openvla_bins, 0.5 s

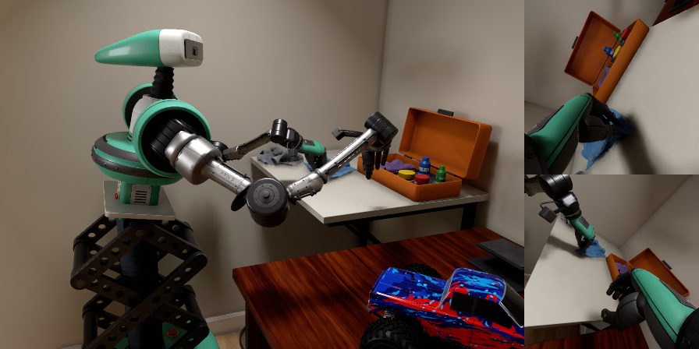R 302 -11 1250, 8 82 56, 15 -57 81, 26, tips 15 26 124, 21 67 125, 4 67 126, -12 68 121, -28 69 109. L 196 -16 1543, 20 74 64, -96 27 -2, 0, tips 15 -43 125, 22 -58 127, 3 -47 126, -13 -47 121, -28 -49 109. Base. Camera 498, 1 -95 -31

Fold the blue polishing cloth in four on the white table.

128 128 128 128 128 128 69 128 128 128 128 128 128 128 128 128 128 128 128 128 128 128 131 148 81 139 133 122 0 128 128 128 128 128 128 128 128 128 128 128 128 128 128 128 128 128 128
